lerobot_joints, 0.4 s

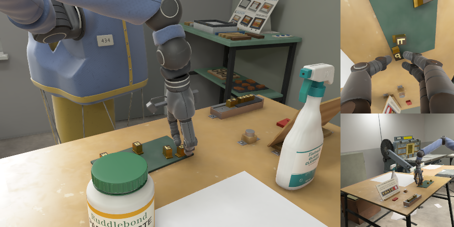R joints 123 43 -125 115 -58 21 13, 704 -190 44, 0 22 -98, -86 51 11, 27, tips 0 -26 177, 15 24 178, -15 24 178. Torso joints 588. Base. Camera 1165 -745 456, -62 67 -41, 72 69 2
{"j1.pos": 122.9, "j2.pos": 42.6, "j3.pos": -125.0, "j4.pos": 115.0, "j5.pos": -57.6, "j6.pos": 20.8, "j7.pos": 13.1, "grip.pos": 18, "thumb_x.pos": 0.0, "thumb_y.pos": -25.7, "thumb_z.pos": 176.7, "index_x.pos": 15.2, "index_y.pos": 23.7, "index_z.pos": 177.9, "middle_x.pos": -15.2, "middle_y.pos": 23.5, "middle_z.pos": 178.4, "t1.pos": 588.1, "forward.pos": 0.0, "left.pos": 0.0, "turn_left.pos": 0.0}

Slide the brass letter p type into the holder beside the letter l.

{"j1.pos": 122.2, "j2.pos": 42.7, "j3.pos": -125.0, "j4.pos": 115.1, "j5.pos": -57.2, "j6.pos": 20.0, "j7.pos": 13.1, "grip.pos": 18, "thumb_x.pos": 0.0, "thumb_y.pos": -25.8, "thumb_z.pos": 176.7, "index_x.pos": 15.2, "index_y.pos": 23.9, "index_z.pos": 177.8, "middle_x.pos": -15.2, "middle_y.pos": 23.5, "middle_z.pos": 178.5, "t1.pos": 588.1, "forward.pos": 0.0, "left.pos": 0.0, "turn_left.pos": 0.0}
